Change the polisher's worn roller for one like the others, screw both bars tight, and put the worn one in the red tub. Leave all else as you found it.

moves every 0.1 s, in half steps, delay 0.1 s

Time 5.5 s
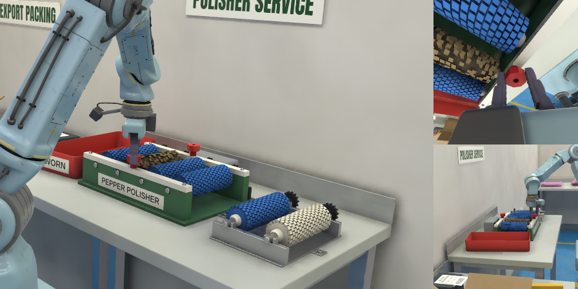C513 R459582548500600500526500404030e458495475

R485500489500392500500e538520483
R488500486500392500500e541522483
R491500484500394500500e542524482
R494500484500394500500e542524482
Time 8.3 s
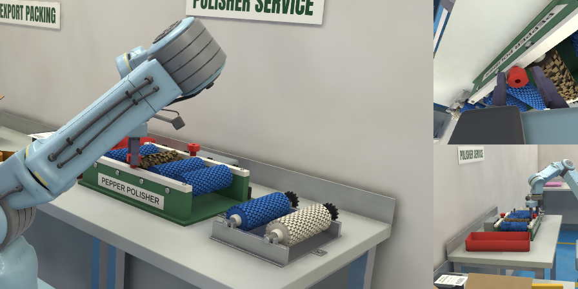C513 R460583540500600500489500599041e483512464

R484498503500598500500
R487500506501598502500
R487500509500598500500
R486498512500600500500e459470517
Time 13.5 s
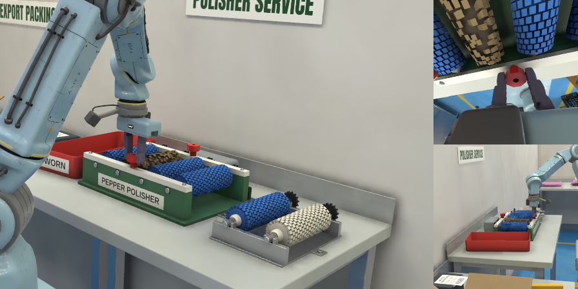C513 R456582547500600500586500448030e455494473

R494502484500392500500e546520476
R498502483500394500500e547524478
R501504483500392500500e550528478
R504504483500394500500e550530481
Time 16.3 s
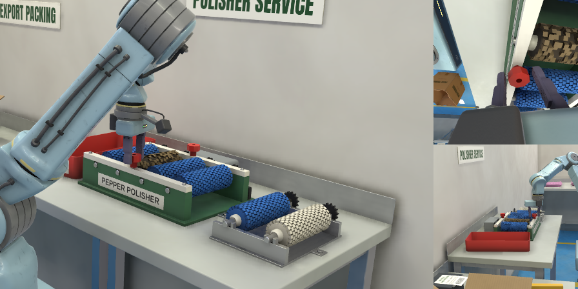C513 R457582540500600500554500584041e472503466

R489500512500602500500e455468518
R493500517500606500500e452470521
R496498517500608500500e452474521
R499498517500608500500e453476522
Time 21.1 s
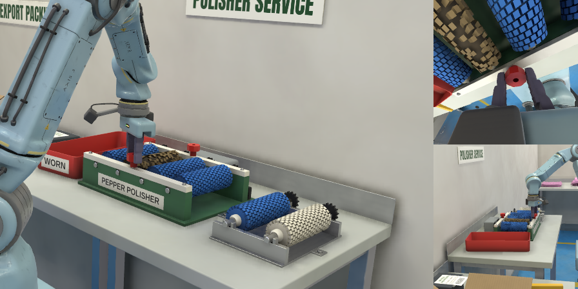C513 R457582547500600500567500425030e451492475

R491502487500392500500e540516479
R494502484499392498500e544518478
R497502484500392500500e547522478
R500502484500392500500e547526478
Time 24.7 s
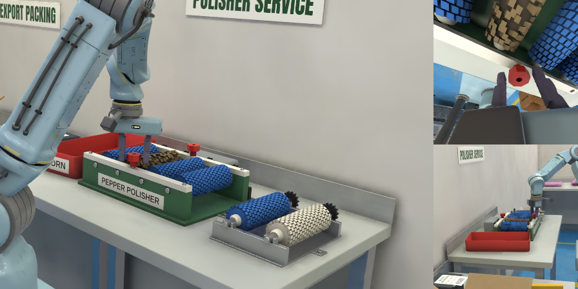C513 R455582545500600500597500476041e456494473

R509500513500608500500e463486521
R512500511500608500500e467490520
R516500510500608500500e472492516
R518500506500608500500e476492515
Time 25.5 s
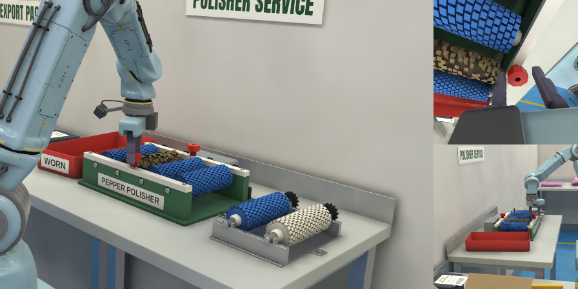C513 R461582549500600500468500405041e443490480

R512500490500608500500e479494503
R511500485500608500500e479492500
R510500484501608502500e477492498
R507500483503608500500e476494497
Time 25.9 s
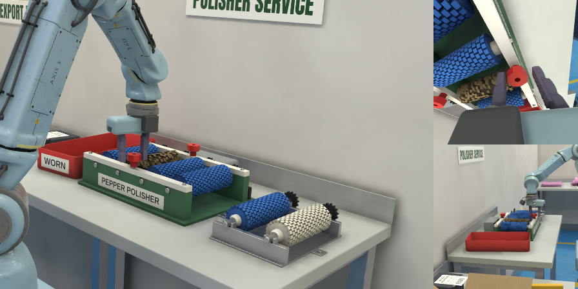C513 R464582546500600499408500460041e438488480

R500500484500600500500
R494500487500584500500
R493500492500560500500
R496500498500528500500
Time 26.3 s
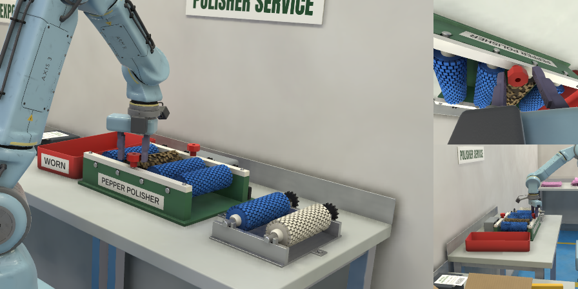C513 R463582543500600500404500528041e434487480

R500500500
hold
hold
R500500500500498500460
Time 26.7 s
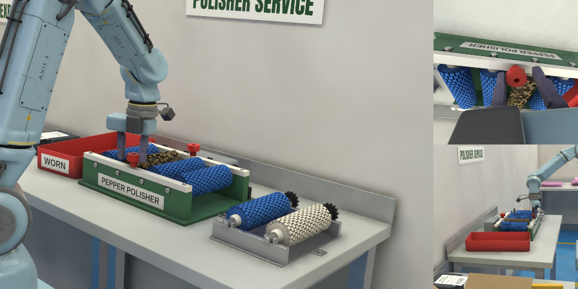C513 R463582543500600500406500535041e434487480

hold
R500500500500500500500
hold
hold
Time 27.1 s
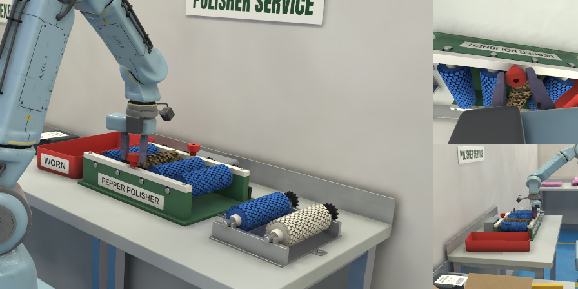C513 R463582543500600500406500535031e434487480

hold
R501500502500486500500
R502500506500456500500
R504500510500426500500
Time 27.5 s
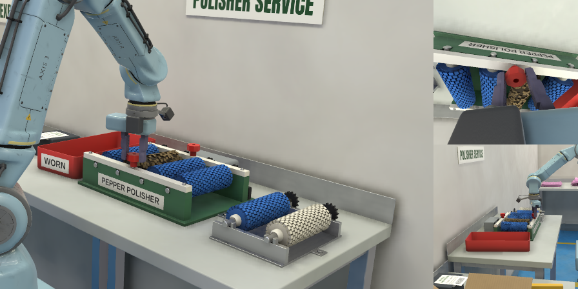C513 R463582543500600500404500526030e434487480

R501500513500406500500e523506499
R497500515500396500500e526506499
R493500514500392500500e524506500
R491500514500390500500e520504499
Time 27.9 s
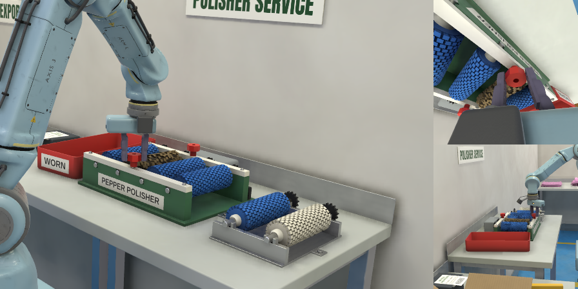C513 R463582545500600500406500465030e438488480

R488500510500392500500e521506497
R485500507500392500500e522506494
R483500504499390498500e520504493
R483500502500392497500e519504491
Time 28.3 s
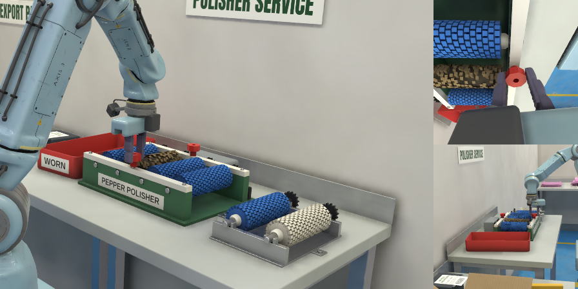C513 R461581548500600500472500404030e444490479

R482502497500390500500
R482502494500392500500
R484502490500392500500e525508483
R485502489500392500500e533512480
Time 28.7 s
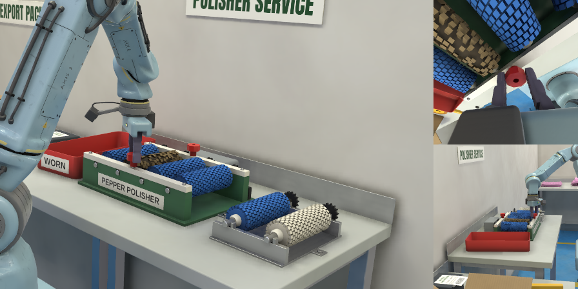C513 R458581548500600500553500415030e449491476

R488502486498392501500e535514480
R491502484498392501500e540516479
R493502482500392500500e546518476
R497502481499392498500e548522477
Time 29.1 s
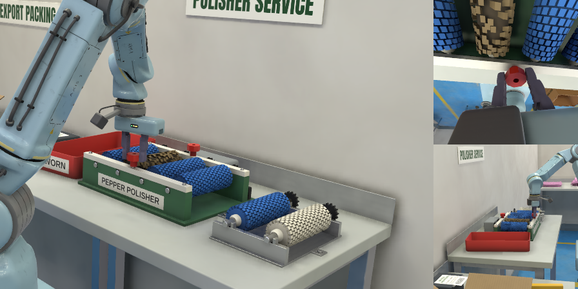C513 R456581545500600500598500481030e458494471

R501502483499390498500
R504502483499392498500
R507502486499396498500
R508502488499402498500e548532485
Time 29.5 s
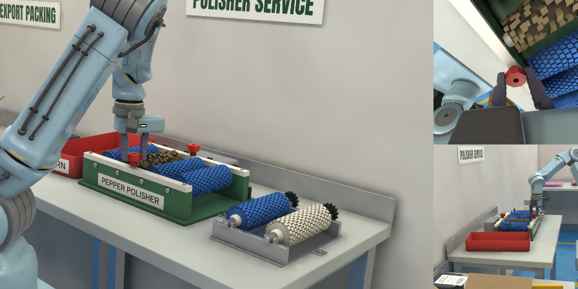C513 R456581542500600500580500559030e468500467

R509502492500414500500
R508502493500434500500
R505502496500466500500
hold
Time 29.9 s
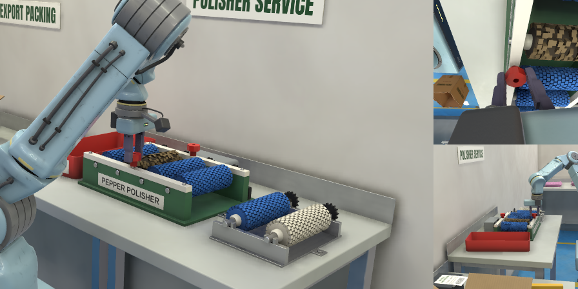C513 R458581541500600500536500593030e475505465

hold
R500502500500502500510
hold
hold
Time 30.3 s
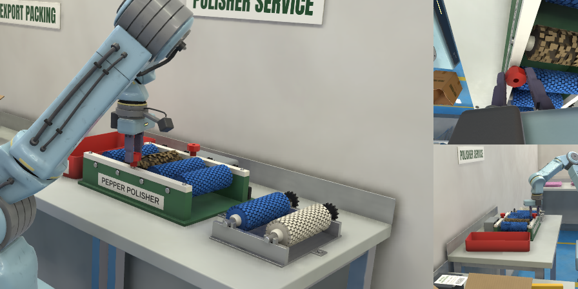C513 R458581541500600500534500594033e475505465

hold
R500500500500502500500
R496500498500524500500
R490502498500554500500
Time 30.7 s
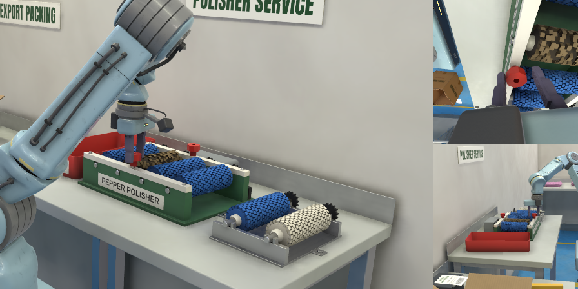C513 R458581541500600500537500593041e473504465

R487500503500580500500
R488500510500596500500e458472515
R489500515500602500500e456474520
R492500515500606500500e453472522
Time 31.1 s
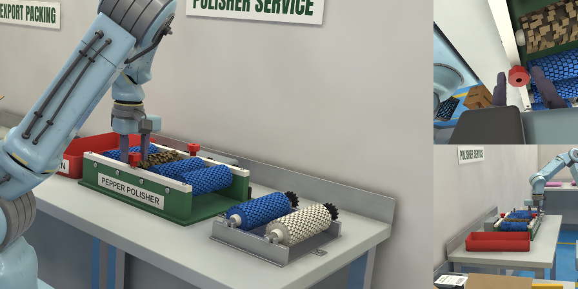C513 R455582542500600500585500552041e464498468

R496498517500608500500e452474523
R502500517500610500500e452476523
R504500517500608500500e454482524
R507498515500608500500e462484523
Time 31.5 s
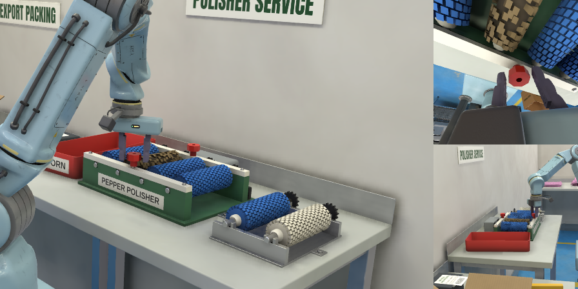C513 R455582546500600500596500472041e454493473

R510498512500606500500e467488520
R513500512500608500500e470490521
R515500511500608500500e473492518
R517500507500606500500e478494514
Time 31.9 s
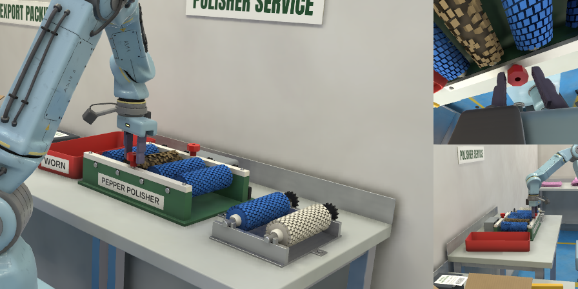C513 R457582549500600500545500411041e447491478

R518500500500608500500e479494510
R519500497500606500500e480494507
R516498494500608500500e478494506
R515500493500608500500e480494504
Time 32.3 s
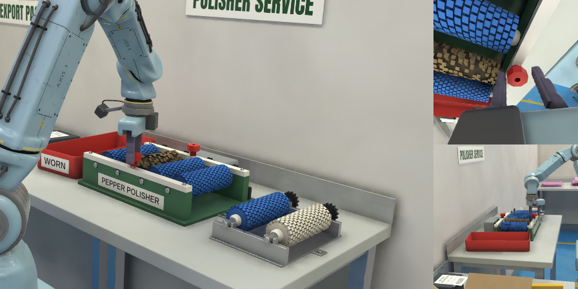C513 R461581548500600500465500406041e442490480

R514500488502608499500e480494501
R511500485501608502500
R507500483501608502500
R504500483500608500500
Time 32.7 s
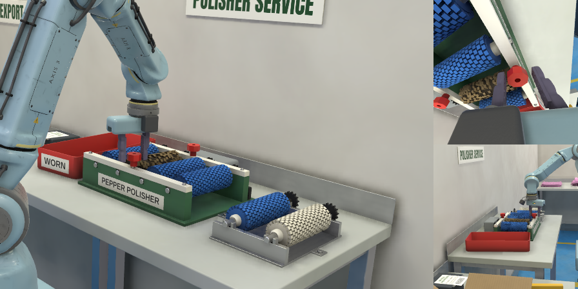C513 R464581546500600500407500463041e438488480

R500500484500598500500
R495500488500578500500
R495500494500548500500
R497500500500520500500
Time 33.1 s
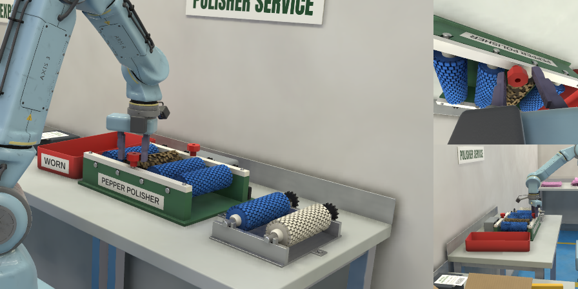C513 R463581543500600500404500528041e433487480

R500500500
hold
R500500500500498500460
hold
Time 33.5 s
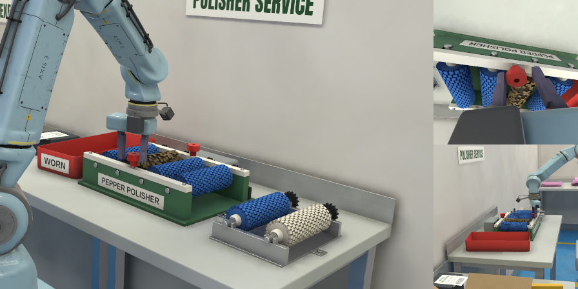C513 R463581543500600500405500532040e433487480

hold
hold
hold
hold
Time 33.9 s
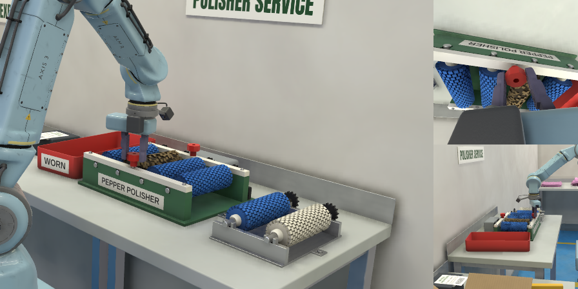C513 R463581543500600500405500532030e433487480

hold
R503500503500476500500
R502500506500444500500
R501500510500418500500e520504499
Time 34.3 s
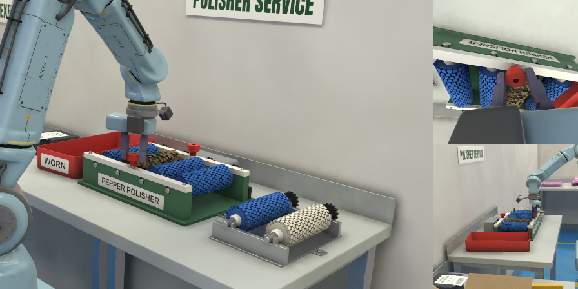C513 R463581543500600500402500519030e434487480

R499500514500402500500e524506497
R496500514500396500500e523506499
R492500512500394500500e520504499
R489500512500392500500e520504499
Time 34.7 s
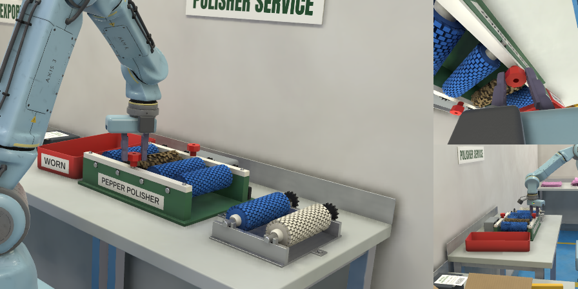C513 R463581546500600500415500447030e439489480

R487500509500388500500e520504496
R484500506500386500500e519504494
R484500503500388500500e519504491
R483500499502388499500e519506489
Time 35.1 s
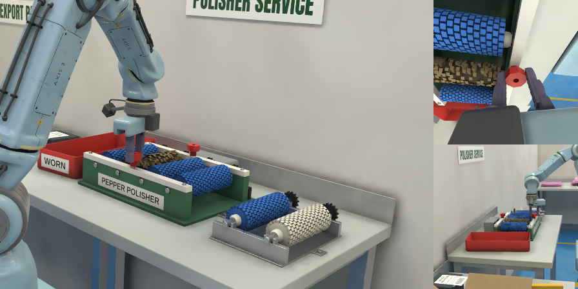C513 R460581548500600500484500401030e444490479

R483500496502388499500e519506486
R483500493500388500500e522506483
R485502489500390500500e527508482
R488502486500386500500e531510478
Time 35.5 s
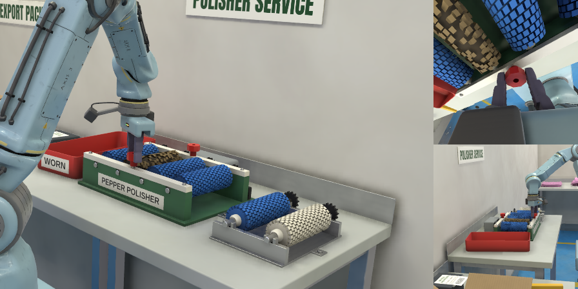C513 R457581547500600500564500423030e449491475

R490502485500388500500e537514476
R494502484500388500500e544518475
R496502483500386500500e550520475
R501502483500388500500e551524477
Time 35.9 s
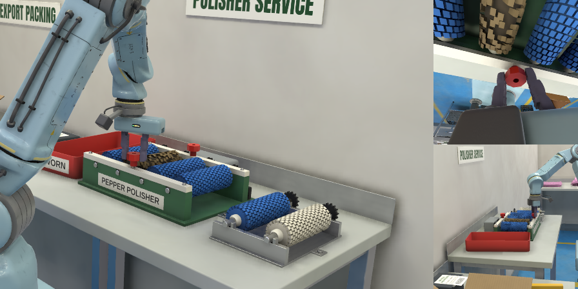C513 R456581545500600500600500499030e459495470

R503502485500392500500e551528480
R507502486499394498500e552532481
R509502489500394500500
R509500492500414500500
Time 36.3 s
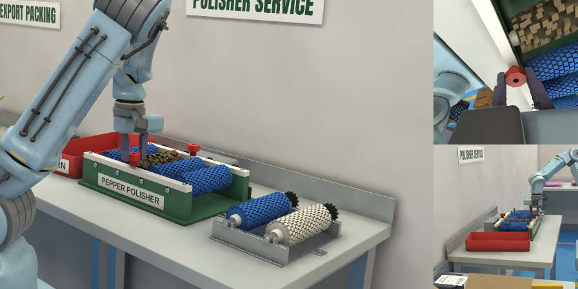C513 R457581542500600500568500573030e470502466

R506496495500450500500
R502494499500482500500
R500496500
hold
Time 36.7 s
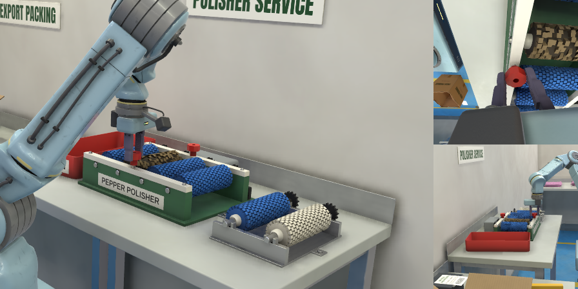C513 R458580541500600500540500591030e472503465

R500500500500500500500
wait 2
R499482498500510500500
R502466493500526500500
R510470475500558500500
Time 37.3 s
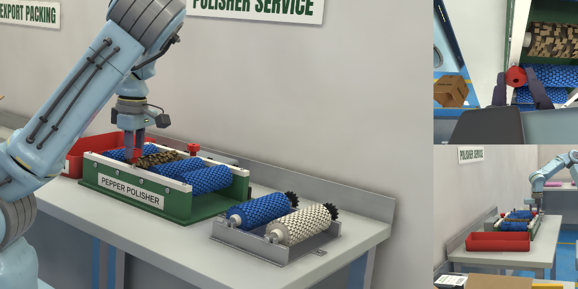C513 R458577540500600501549499587030e470501463

R523488459498586501500e455472460
R528498450498602501500e449472457
R532502448500606500500e443472462
R535504446499608498500e437472467
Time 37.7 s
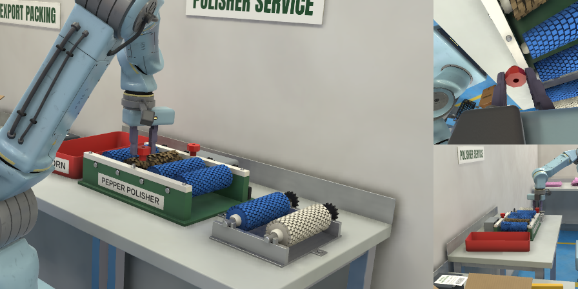C513 R464575530500600500595500532030e458495454

R539504448500606500500e436474478
R542504448500608500500e436474487
R544504446500608500500
R546504447500606500500
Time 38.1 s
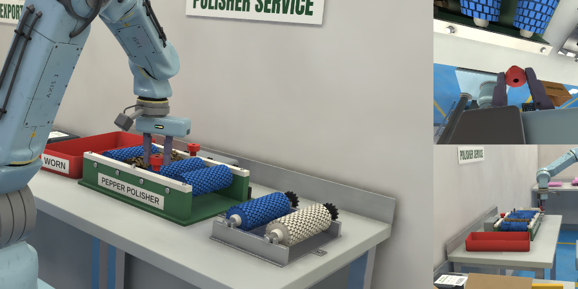C513 R472576520500600500592500462030e448491450

R549502444498608501500
R551502443498606501500
R551504440499606498500
R551502437499606498500e476494518
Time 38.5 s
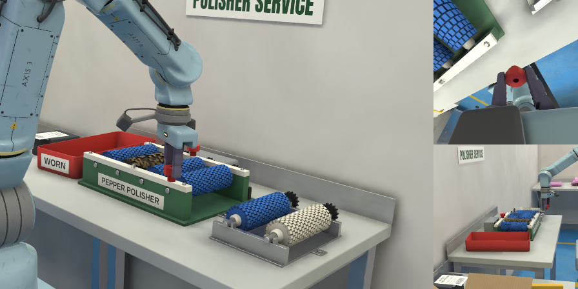C513 R484577505500600500524500403030e434486455

R551506437500604500500e498500504
R551526437500600500500e523506490
R545548442500594500500e543512479
R530576458500568500500e561520476
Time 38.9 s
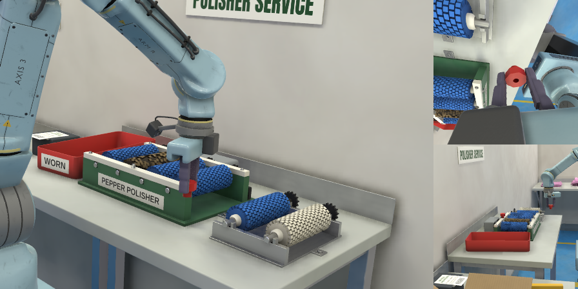C513 R495583492500600500450500413030e438487453

R514592480500538500500e574526478
R505580493499520498500e563524488
R502558499
R500538500500502500500
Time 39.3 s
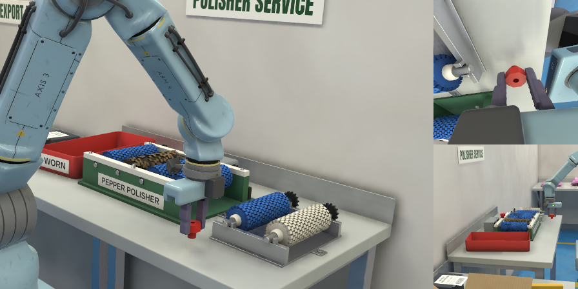C513 R497600489500600500434500424030e452493450

R500524500
R500510500
hold
R500504500
hold
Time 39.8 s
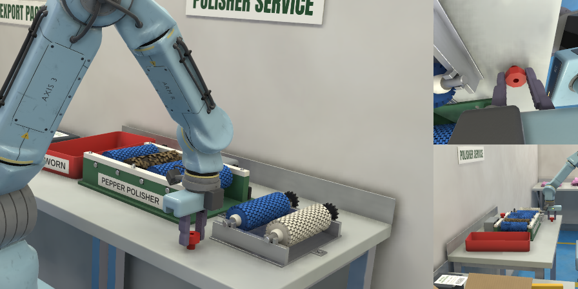C513 R497603489500600500434500425030e454494450

R500504500502500499510
R500504500502500499508
hold
hold
R498498501
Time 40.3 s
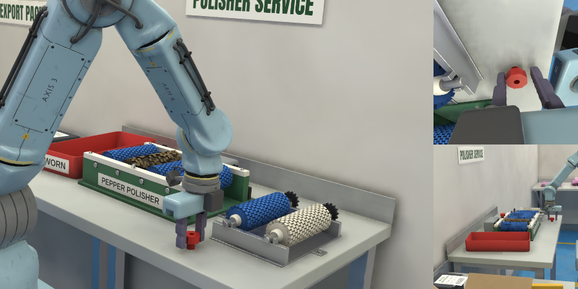C513 R497603489500600500434500425038e454494450

R503482503
R504460505
R498428510
R490406519
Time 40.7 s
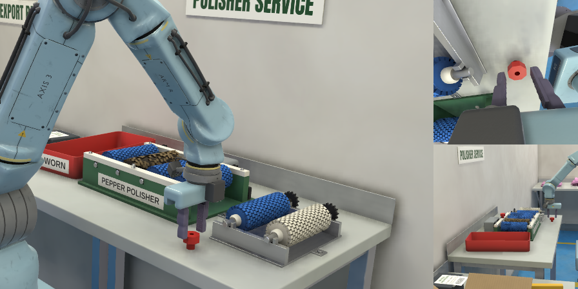C513 R497594490500600500434500425038e447491451

R473410542e427472534
R457428569e436480542
R446458587e459488541
R439484598
